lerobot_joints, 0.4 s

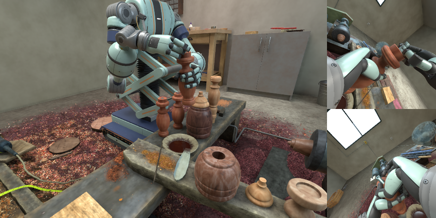R joints 2 14 30 132 57 -75 50, 482 -293 694, 45 81 -37, 88 -48 2, 15, tips 18 25 107, 17 67 107, 7 44 69, -10 40 62. L joints 41 -4 -70 82 4 -21 117, 475 -321 605, -13 -97 -19, -99 13 2, 9, tips 14 -34 125, 21 -61 125, 5 -56 119, -15 -76 123. Torso joints 72. Camera 796 -819 722, -58 72 -38, 78 62 -3
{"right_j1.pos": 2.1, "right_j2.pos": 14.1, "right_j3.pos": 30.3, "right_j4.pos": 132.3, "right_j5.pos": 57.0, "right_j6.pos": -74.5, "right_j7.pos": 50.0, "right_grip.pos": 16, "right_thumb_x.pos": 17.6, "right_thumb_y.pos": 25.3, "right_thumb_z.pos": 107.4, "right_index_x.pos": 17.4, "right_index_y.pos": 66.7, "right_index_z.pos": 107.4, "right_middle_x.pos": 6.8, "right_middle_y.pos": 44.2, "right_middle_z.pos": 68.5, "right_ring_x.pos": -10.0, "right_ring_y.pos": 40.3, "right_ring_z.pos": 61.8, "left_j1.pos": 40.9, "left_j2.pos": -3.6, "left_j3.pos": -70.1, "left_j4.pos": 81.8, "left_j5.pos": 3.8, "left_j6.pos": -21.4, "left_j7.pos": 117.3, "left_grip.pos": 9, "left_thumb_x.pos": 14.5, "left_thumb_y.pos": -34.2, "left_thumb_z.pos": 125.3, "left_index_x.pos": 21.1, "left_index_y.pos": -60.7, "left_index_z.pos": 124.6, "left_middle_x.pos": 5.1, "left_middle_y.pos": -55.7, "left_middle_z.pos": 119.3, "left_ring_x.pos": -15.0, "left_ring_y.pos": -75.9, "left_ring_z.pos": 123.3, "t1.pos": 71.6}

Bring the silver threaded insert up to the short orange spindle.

{"right_j1.pos": 2.0, "right_j2.pos": 14.4, "right_j3.pos": 30.9, "right_j4.pos": 132.4, "right_j5.pos": 57.6, "right_j6.pos": -74.8, "right_j7.pos": 50.2, "right_grip.pos": 15, "right_thumb_x.pos": 17.1, "right_thumb_y.pos": 26.1, "right_thumb_z.pos": 106.1, "right_index_x.pos": 17.5, "right_index_y.pos": 66.8, "right_index_z.pos": 107.4, "right_middle_x.pos": 5.8, "right_middle_y.pos": 43.2, "right_middle_z.pos": 73.5, "right_ring_x.pos": -10.0, "right_ring_y.pos": 40.3, "right_ring_z.pos": 65.8, "left_j1.pos": 41.1, "left_j2.pos": -3.5, "left_j3.pos": -70.3, "left_j4.pos": 82.0, "left_j5.pos": 3.9, "left_j6.pos": -21.8, "left_j7.pos": 117.3, "left_grip.pos": 1, "left_thumb_x.pos": 11.3, "left_thumb_y.pos": -58.7, "left_thumb_z.pos": 117.2, "left_index_x.pos": 21.5, "left_index_y.pos": -56.1, "left_index_z.pos": 123.6, "left_middle_x.pos": 4.9, "left_middle_y.pos": -51.2, "left_middle_z.pos": 117.1, "left_ring_x.pos": -14.1, "left_ring_y.pos": -67.8, "left_ring_z.pos": 122.7, "t1.pos": 71.6}
